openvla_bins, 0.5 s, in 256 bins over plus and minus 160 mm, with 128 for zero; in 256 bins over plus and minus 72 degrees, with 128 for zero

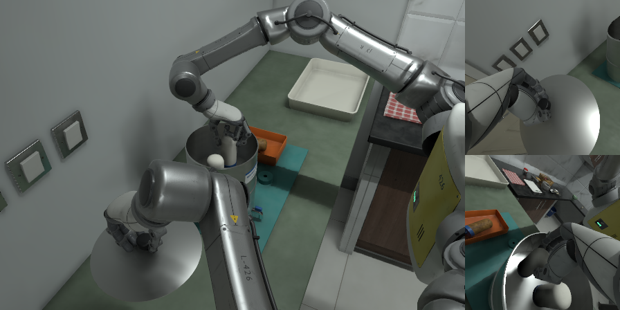R -11 -41 1067, -1 76 65, 100 -3 4, 39, tips 14 24 134, 26 80 135, 7 78 135, -12 46 60. L -159 154 673, -1 76 65, 83 37 -42, 22, tips 15 -30 134, 25 -68 135, 6 -68 135, -11 -63 131. Base. Camera 1775, 1 -76 -65

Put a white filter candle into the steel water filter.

128 130 132 128 128 128 59 127 128 128 128 128 128 128 128 128 128 128 128 128 128 128 128 128 128 18 128 128 128 128 128 128 128 128 128 128 128 128 128 128 128
